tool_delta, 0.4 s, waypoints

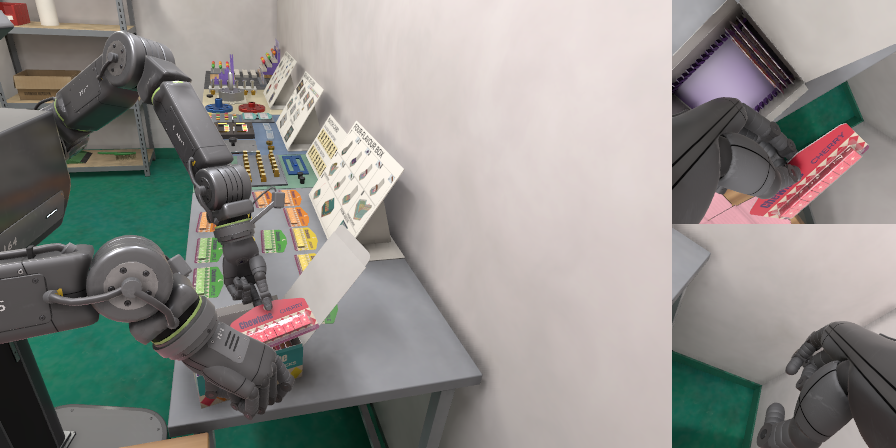R -74 416 325, 0 100 2, 100 0 -6, 19, tips 14 18 90, 14 61 91, 5 37 62, -9 34 55, -18 33 50. L -80 444 521, 46 37 -81, 10 -92 -37, 0, tips 13 -35 104, 20 -44 105, 5 -43 105, -9 -35 47, -18 -35 42. Base. Camera 643, 3 49 87, 100 -6 0

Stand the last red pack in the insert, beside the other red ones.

R489492507501498496501t500500500i500500500m500500500r500500500l500500500 L506489476535465554500t501488495i498505498m499507496r500500500l500500500 B500500500
